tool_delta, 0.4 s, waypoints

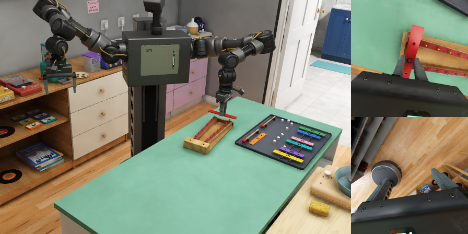R -492 662 1569, 0 100 0, -95 0 -30, 110. L 292 829 1767, 0 100 0, -50 0 -87, 24. Base. Camera 1688, 2 44 90, 100 -5 0

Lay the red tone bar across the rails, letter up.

R500499500 L500499508500500500476 B500500500
